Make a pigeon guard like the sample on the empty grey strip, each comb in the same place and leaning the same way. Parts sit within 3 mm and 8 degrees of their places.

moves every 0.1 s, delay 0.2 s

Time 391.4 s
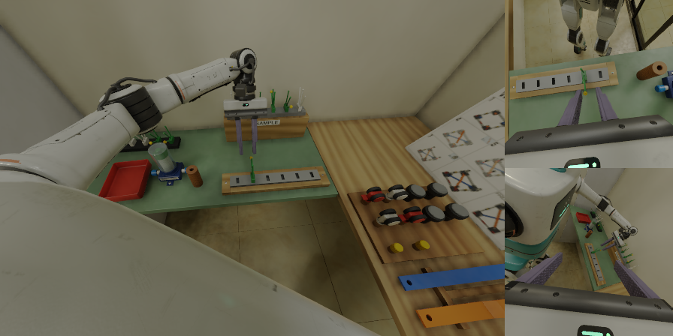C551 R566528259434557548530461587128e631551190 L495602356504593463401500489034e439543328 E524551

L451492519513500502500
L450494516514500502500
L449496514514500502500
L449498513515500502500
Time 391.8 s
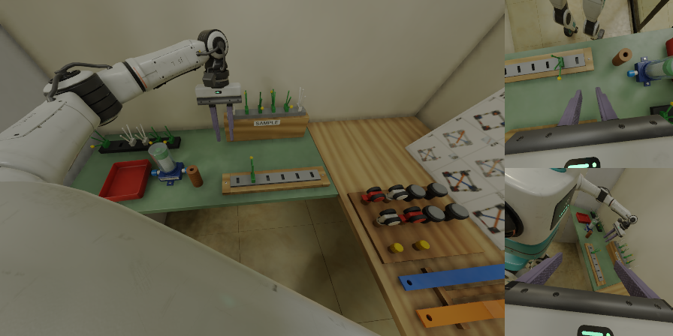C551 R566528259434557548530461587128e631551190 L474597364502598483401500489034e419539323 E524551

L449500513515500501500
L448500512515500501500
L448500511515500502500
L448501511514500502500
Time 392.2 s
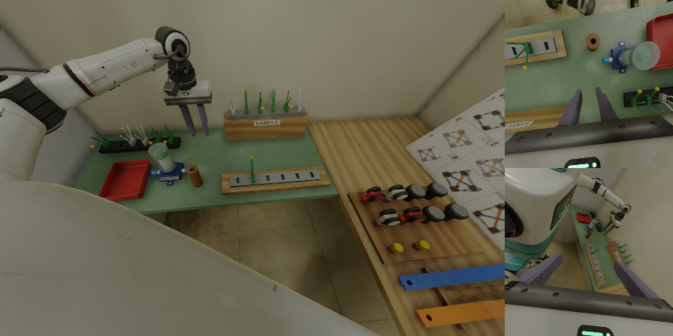C551 R566528259433557548530461587128e631551190 L453597369500600503401500489034e403538316 E524551

L448501511513500501500
L448501511512500501500
L449500511510500501500
L450500511508499501500
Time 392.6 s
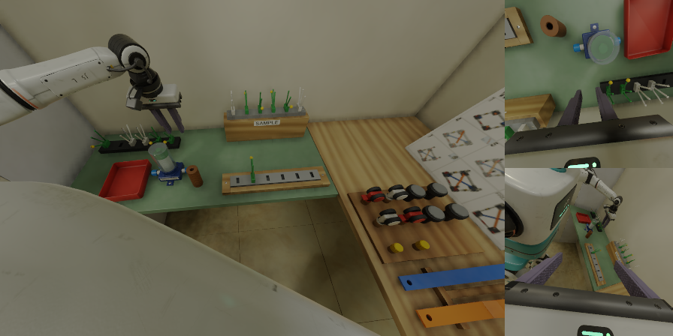C551 R566527259434557548530461587128e631551190 L427597374497596527401500489034e384535297 E524551

L453501510505499501500
L458501508
L469500506
L479500505
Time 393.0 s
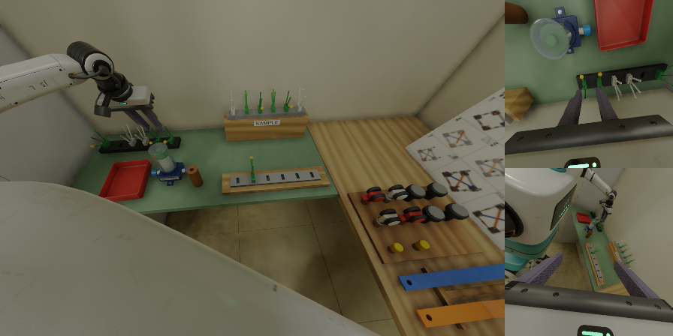C551 R566527259434557548530461587128e631551190 L406598379496594534401500489034e378532287 E524551

L489500503
hold
hold
hold
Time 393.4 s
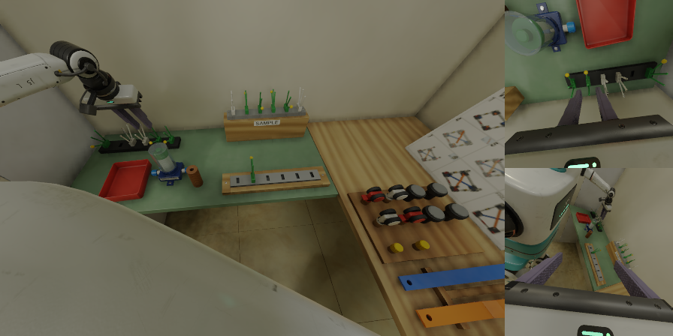C551 R566528259434557548530461587128e631551190 L400597380496594534401500489034e377532286 E524551

hold
L501514504
L500528509500501500500
L500537513
L499540514
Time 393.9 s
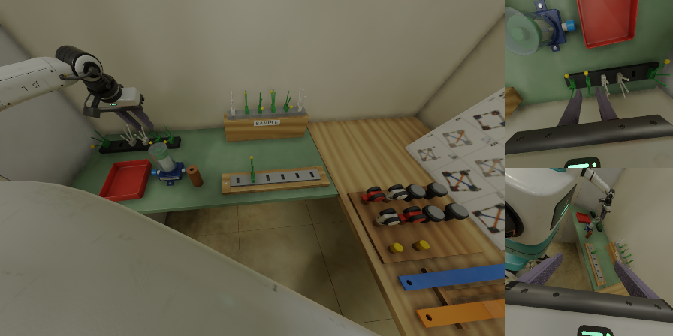C551 R566528259434557548530461587128e631551190 L401603382496594534401500489034e378533288 E524551

L499537513
L499530511
L499521508
L499514505
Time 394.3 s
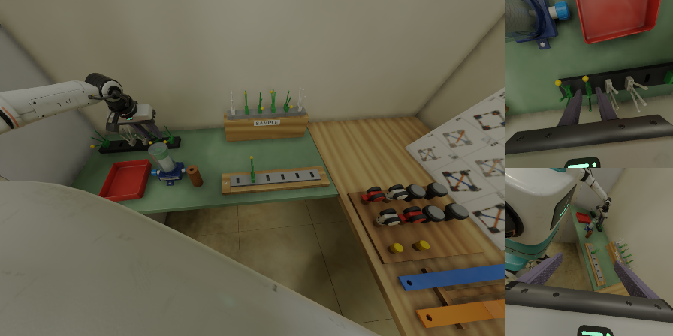C551 R566527259434557548530461587128e631551190 L400618387497594534401500490034e381537293 E524551

L500507502
hold
L500500500
L499500500500500500466
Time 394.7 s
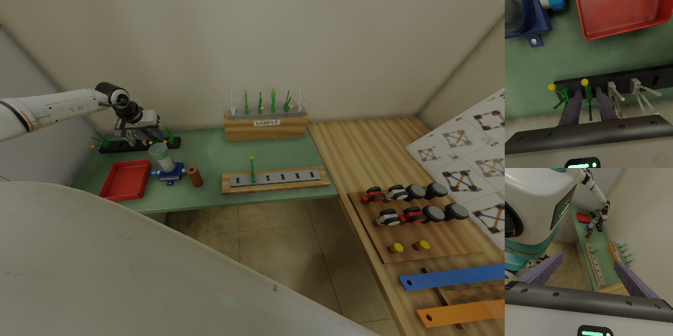C551 R566528259434557548530461587128e631551190 L400623389496594534401500490034e384539296 E524551

hold
L500500500
hold
hold
hold
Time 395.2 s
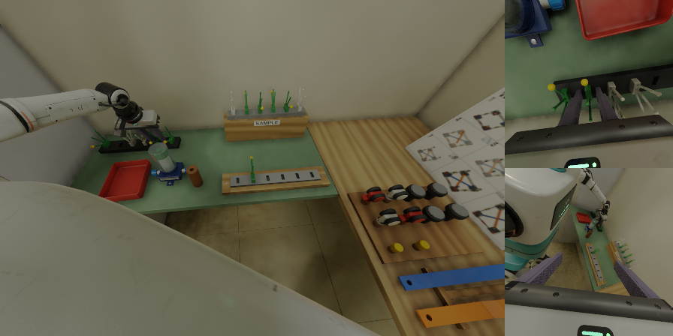C551 R566528259434557548530461587128e631551190 L400623389496594534401500490020e384539296 E524551

hold
hold
L500490500
L501479499
L503469494
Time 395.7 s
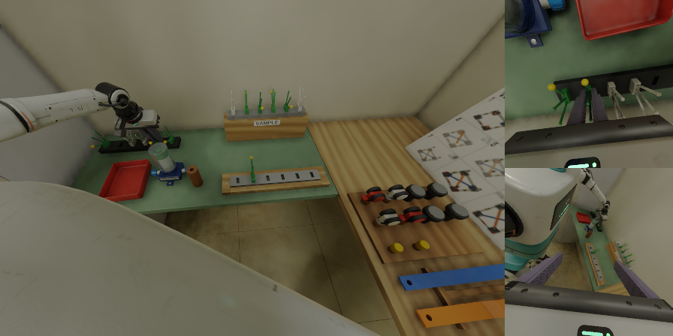C551 R566528259434557548530461587128e631551190 L400622389496594534401500490013e383539296 E524551

L507463489
L514460485500499500500
L523461482500496500500
L533467482500488500500
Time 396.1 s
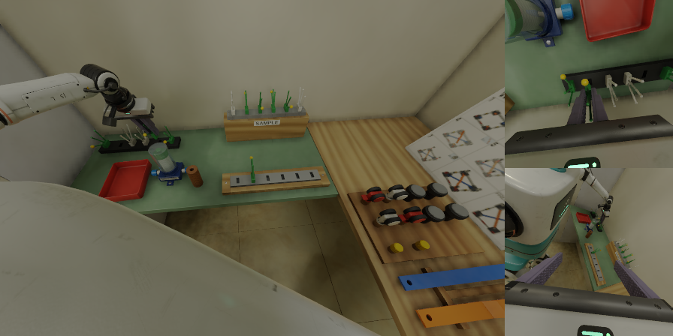C551 R566528259434557548530461587128e631551190 L402609385496594534401500489013e381536293 E524551

L539475482499480500500
L544482483499475500500
L546487485500471500500e523505532
L547493485500468500500
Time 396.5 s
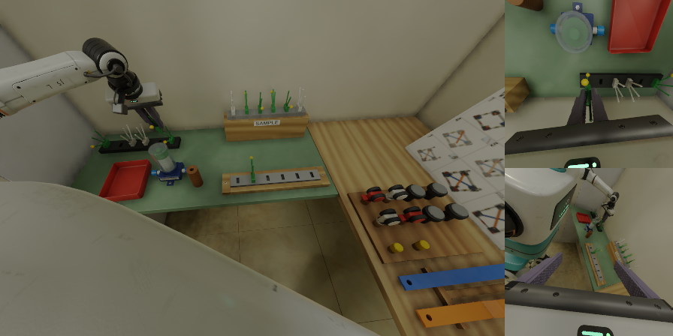C551 R566528259434557548530461587128e631551190 L420594377487594532407500463013e383535296 E524551

L548496486500466500500
L547499487500465499500
L545500488500465499500
L543502488499465499500e545499529
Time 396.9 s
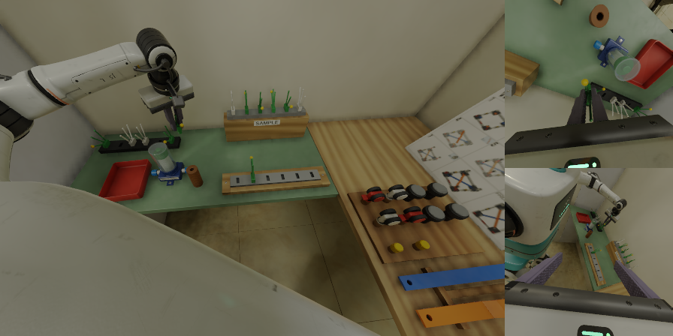C551 R566527259434557548530461587128e631551190 L441592370473594522437500422013e399538312 E524551

L542504489500465500500e545489525
L541504490501465500500e542484520
L541505490501464499500e542483517
Re500499499 L540506490500464499500e541484512
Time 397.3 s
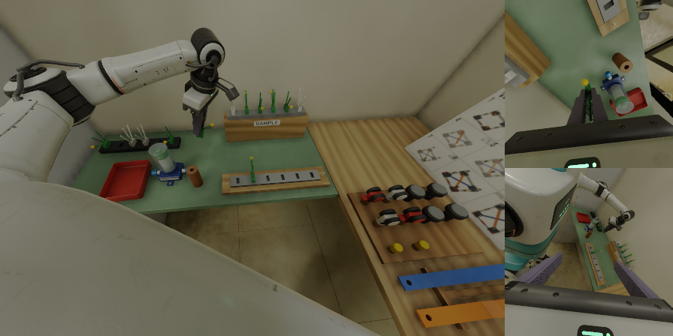C551 R566528259434557548530461587128e631552190 L460593366465594505486500401013e419535324 E524551

L540506491500465499500e541484509
L540506490501465499500e537487506
L540506490501465500500e536489503
L541507490501465500500e535497502
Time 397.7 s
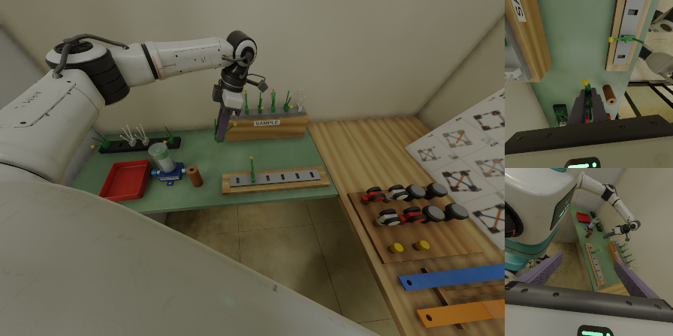C551 R566528259434557548530461587128e631551190 L478596361468594486540500408013e437529328 E524551

L542508489501465499500e529505501
L544509488501465499500
L545510487500465499500
L547513485500465500500
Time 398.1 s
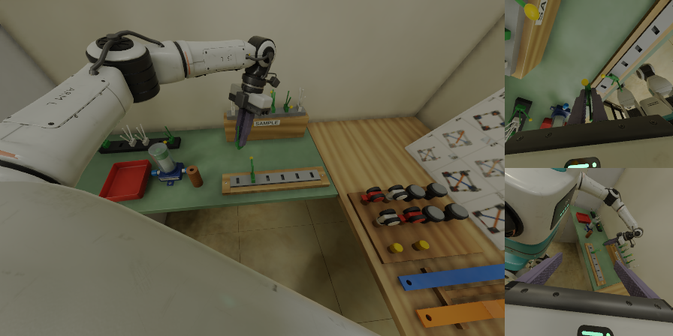C551 R566528259434557548530461587128e631552190 L497600357480594472582500442013e452530329 E524551

L549515484500466500500
L548517482501469500500
L545519480501473499500
L537521479500481499500
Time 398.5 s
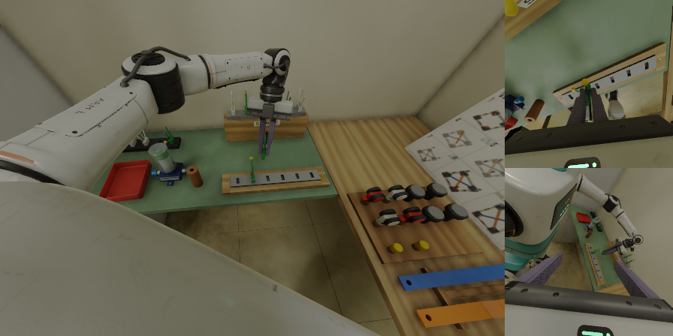C551 R566528259434557548530461587128e631552190 L518606350496594466599501490013e461535327 E524551

L527522481500488500500
L515519485
L506514489
L501508494500500499500
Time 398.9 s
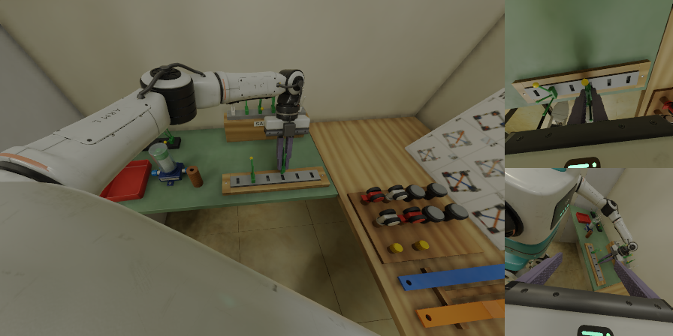C551 R566528259434557548530461587128e631552190 L531615341503594466600501510013e465540326 E524551

hold
hold
hold
hold
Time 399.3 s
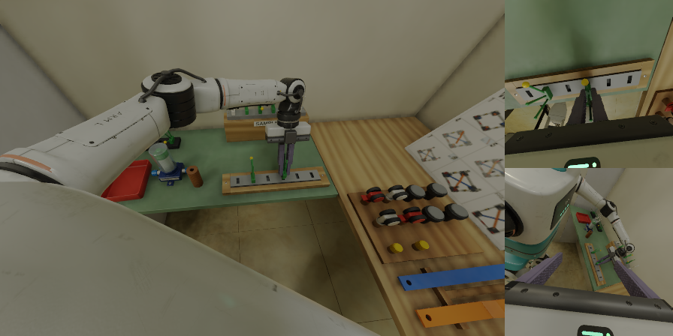C551 R566528259434557548530461587128e631552190 L531617340503594466599500510013e464541326 E524551

L500500501
L500501501
L500503501
L500504501
L500505500
L500505500
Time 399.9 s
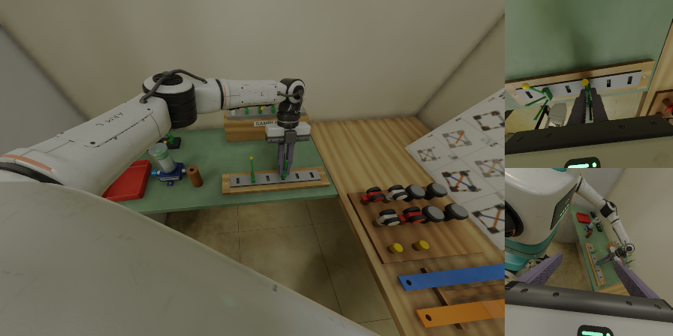C551 R566528259434557548530461587128e631552190 L531618340503594466600500510013e464542326 E524551

L500505500
L500505500
L500505500
L500505500
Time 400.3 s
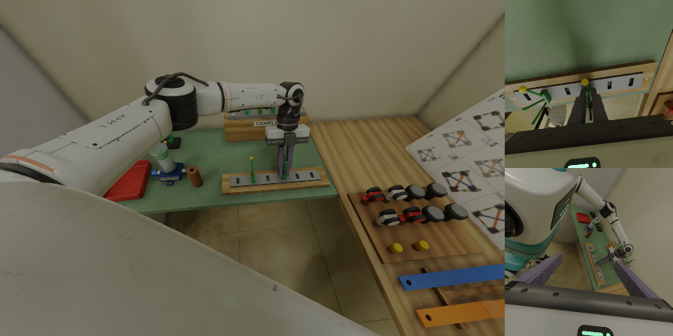C551 R566528259434557548530461587128e631552190 L531620340503594466600500510013e465542326 E524551

L500504500500500500521
hold
hold
hold
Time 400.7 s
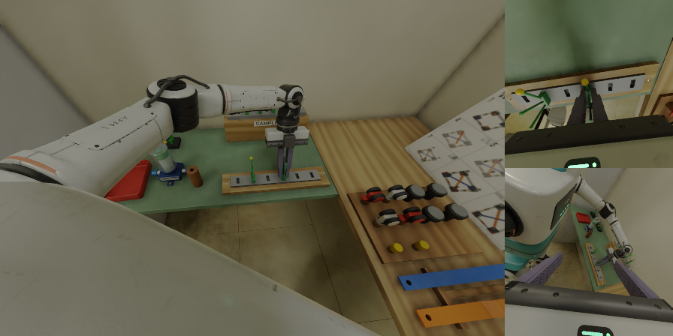C551 R566528259434557548530461587128e631552190 L531622340503594466600500510021e465544326 E524551

hold
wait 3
L499487511
L497474523
L495467530
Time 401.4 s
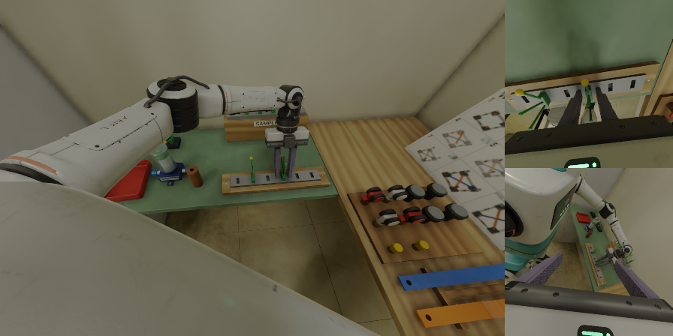C551 R566528259434557548530461587128e631552190 L531622341503594466600500510034e466543326 E524551

L491466532
L478469529501500501500
L463476524503500501500
L453484519506500500500
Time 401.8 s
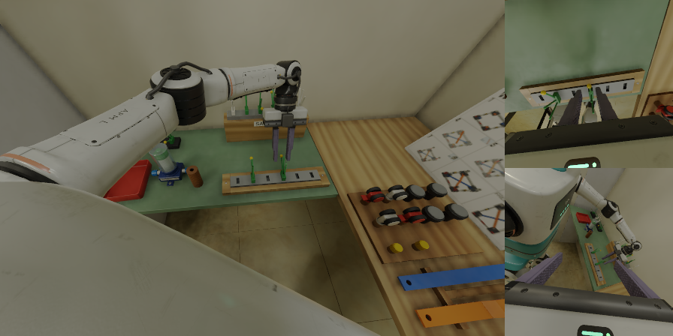C551 R566528259434557548530461587128e631552190 L527607354504594466599500510034e470536325 E524551

L449489514507500501500
L448492510508500501500
L448494509509500501500
L447496508510500501500
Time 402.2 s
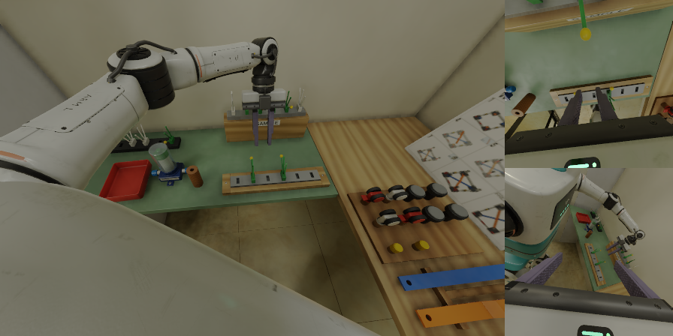C551 R566528259434557548530461587128e631552190 L506600361502597475599500510034e445530329 E524551

L447497506511500501500
L447498505512500502500
L447499505512500502500
L447499504512500501500
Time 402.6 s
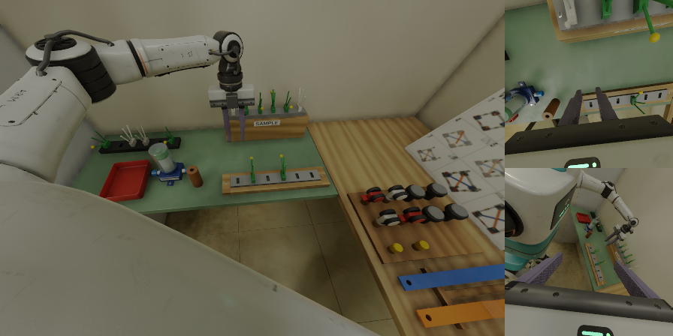C551 R566528259433557548530461587128e631552190 L486599364502599489599500510034e425528326 E524551

L446500504512500502500
L446500504513500502500
L447500504513500501500
L447501503512500502500
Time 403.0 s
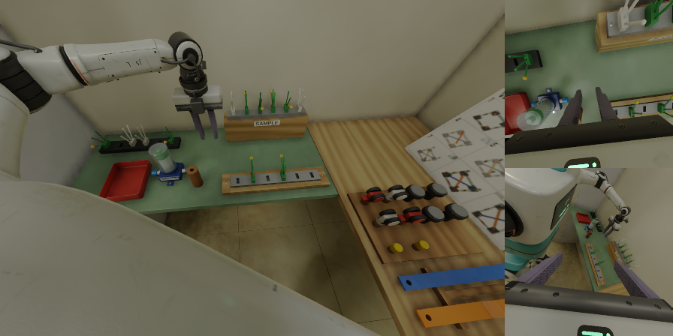C551 R566528259433557548530461587128e631552190 L459598366499599512599500510034e397529311 E524551

L447501503512500502500
L447501503512500501500
L446501503512499501500
L446501503511499502500
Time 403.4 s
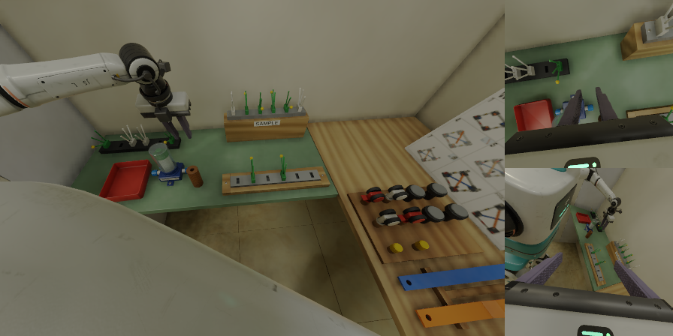C551 R566528259434557548530461587128e631552190 L435598368497595531599500510034e381532292 E524551

L447501504510500502500e482507458
L447501504509500501500e486509458
L446501504508500501500
L447501503506500501500
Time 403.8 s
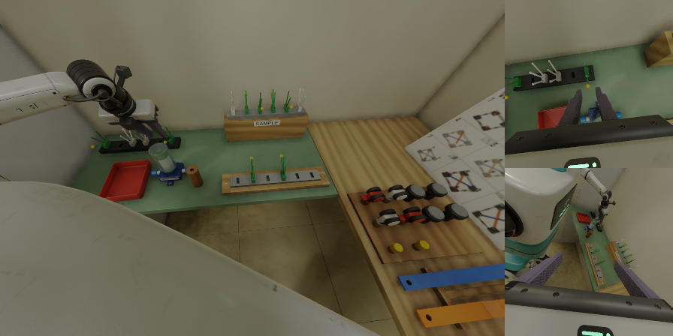C551 R566527259434557548530461587128e631551190 L414598369495589545599500511034e374533278 E524551

L448501503505500501500
L451500503e497504481
L456501502e499505490
L467500502
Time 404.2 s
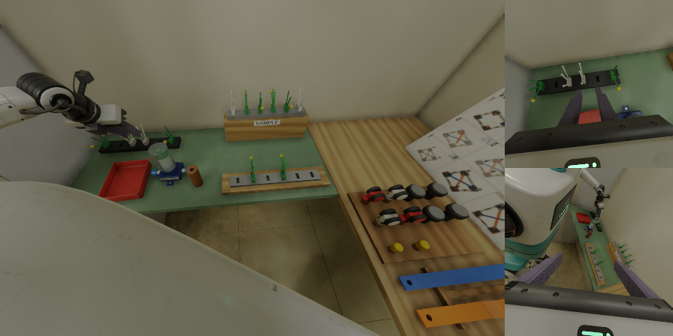C551 R566527259434557548530461587128e631551190 L387599370494584554599500511034e370536261 E524551

L478500502
L489500501
hold
hold
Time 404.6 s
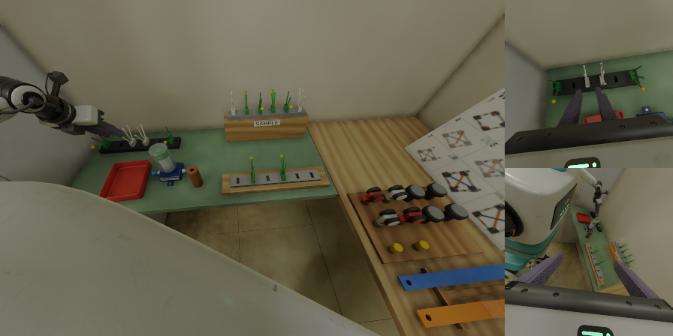C551 R566528259434557548530461587128e631552190 L374599371494584554599500511034e370537260 E524551

L500500500
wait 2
L499513508
L499526516
L498533522
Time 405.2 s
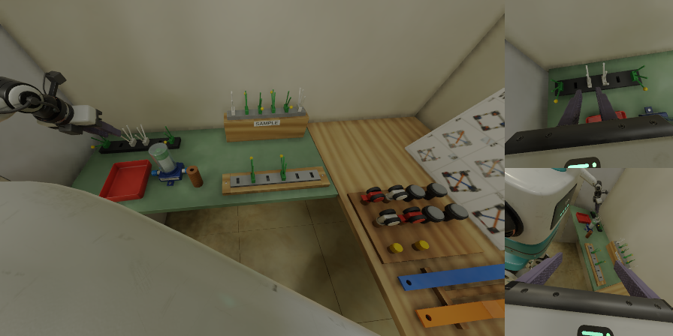C551 R566528259434557548530461587128e631552190 L374602372494584554599500511034e370536262 E524551

L498536524
L498533522
L498528518
L498520513
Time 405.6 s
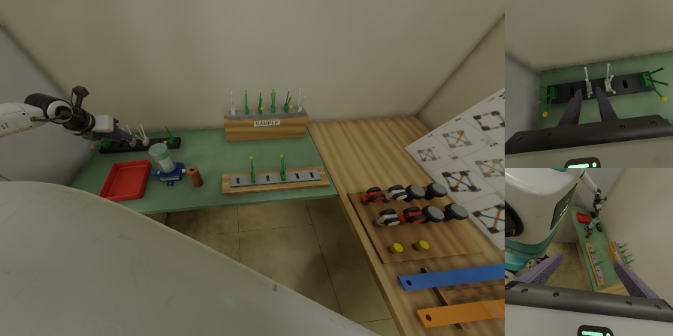C551 R566528259434557548530461587128e631552190 L373617382494584554599500511034e373535275 E524551

L499513508
L500507504
hold
hold
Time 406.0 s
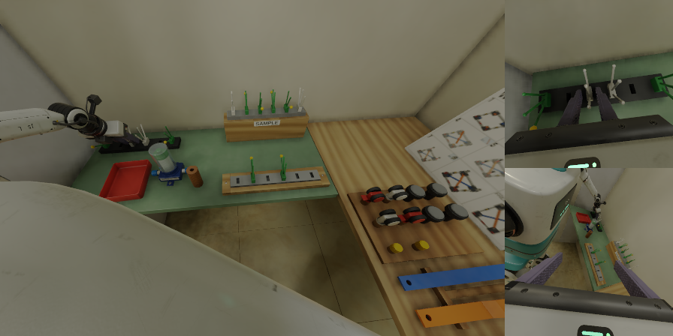C551 R566528259434557548530461587128e631552190 L372623386494584554599500511034e375534282 E524551

L500499500501500499466
hold
L500500500500500500500
hold
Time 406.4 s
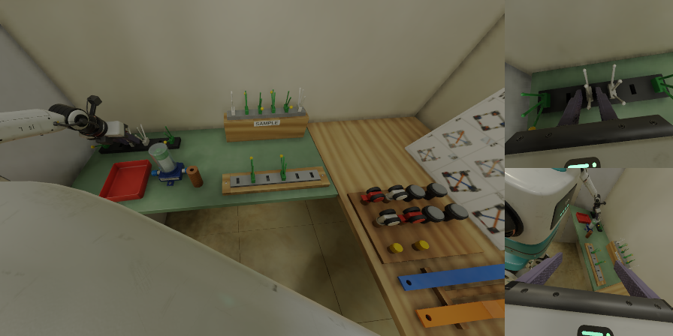C551 R566528259434557548530461587128e631552190 L372623386495584555599500511028e375534281 E524551

hold
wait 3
L500490500
L500479499
L502470494e494504483
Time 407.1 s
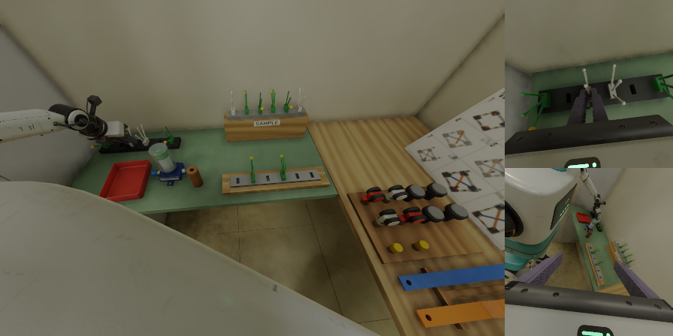C551 R566528259434557548530461587128e631552190 L372623386494584554599500511013e375534281 E524551

L507464489
L514460486
L523460484
L533466484
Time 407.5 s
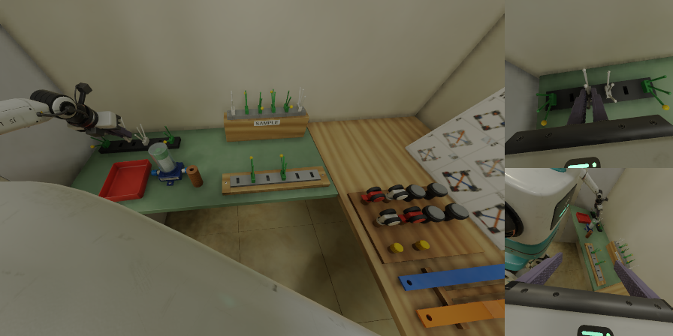C551 R566527259434557548530461587128e631551190 L375608383494584555599500511013e372535272 E524551

L541475484
L546484486e500502499
L549490487e502502507
L551496489
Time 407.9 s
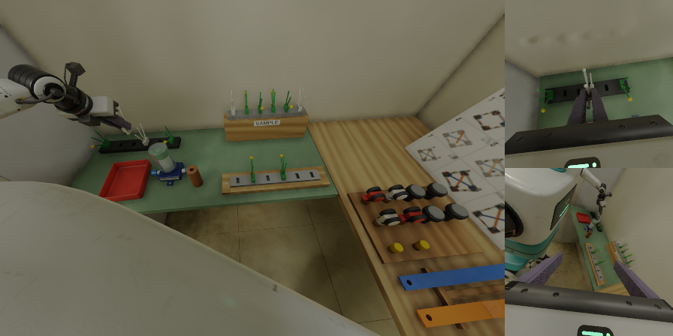C551 R566528259434557548530461587128e631551190 L388595377494583555599500511013e371535268 E524551

L552500490
L552504490
L551506491
L551508492
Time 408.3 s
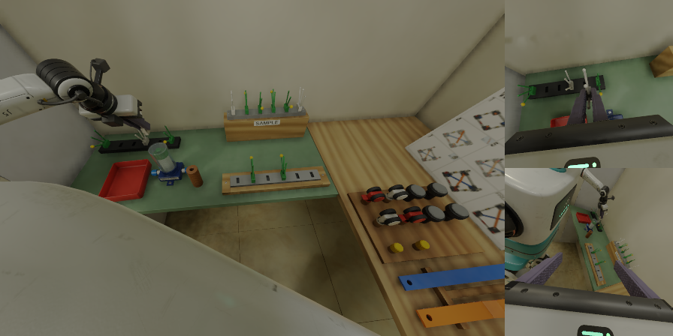C551 R566527259434557548530461587128e631551190 L413593371494583555599500511013e373534275 E524551

L550510492
L550511491
L550511491
Re500501500 L550511490e527495539
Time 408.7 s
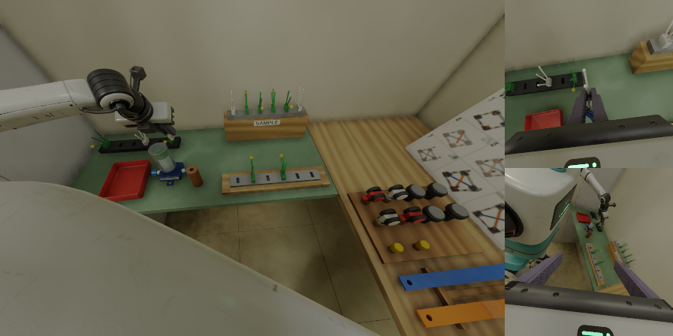C551 R566527259434557548530461587128e631551190 L435596368494584555599500511013e379532290 E524551

L550511489
L549511487
L548513484
L546513482
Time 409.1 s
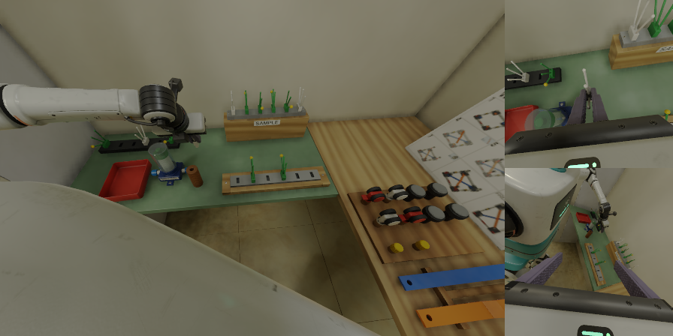C551 R566528259434557548530461587128e631551190 L458601363494584555599500511013e393531307 E524551

L545514480e542503529
L542516475
L537516471
L528516468499501499500
